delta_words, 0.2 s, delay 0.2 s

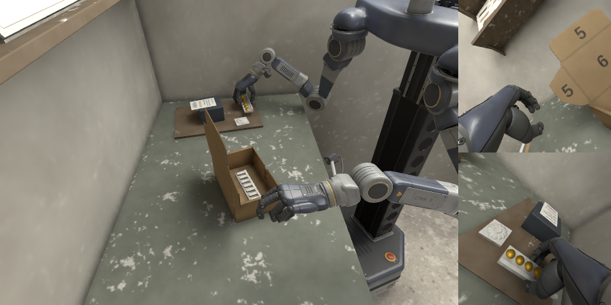R 18 680 1185, -2 100 0, -99 -2 -17, 37, tips 15 17 124, 23 68 125, 6 68 125, -10 40 61, -21 40 55. L 49 550 417, -63 77 -6, 77 64 8, 25, tips 15 -27 124, 23 -67 125, 7 -67 125, -10 -40 66, -21 -39 59. Base. Camera 1575, -5 64 77, 100 9 0

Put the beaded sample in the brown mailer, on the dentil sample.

R left 1 up 91 near 11 tipaway 0 close 15t501524495i499489497m500489496r500501497l500501497 L right 1 up 1 open 1t500500500i500499500m500500500r500500500l501500500 B500500500
